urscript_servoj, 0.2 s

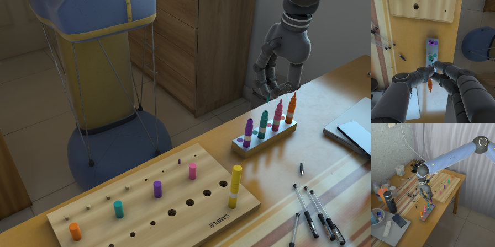R joints 116 -4 -124 67 -71 43 -26, 866 122 186, -11 -2 -99, -99 -5 11, 0, tips 0 -8 176, 15 10 178, -15 6 178. Torso joints 553. Base. Camera 1369 -461 686, -65 42 -64, 54 84 0
servoj([2.0282, -0.0616, -2.1648, 1.1669, -1.2475, 0.7471, -0.4480])
rq_move(255)
set_thumb([0.000, -0.008, 0.176])
set_index([0.015, 0.010, 0.178])
set_middle([-0.015, 0.006, 0.178])
set_torso([0.553])
set_base([0.000, 0.000, 0.0000])

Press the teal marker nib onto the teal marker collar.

servoj([2.0255, -0.0590, -2.1635, 1.1693, -1.2440, 0.7418, -0.4458])
set_thumb([0.000, -0.005, 0.175])
set_index([0.015, 0.008, 0.177])
set_middle([-0.015, 0.004, 0.177])
set_base([0.000, 0.000, 0.0001])
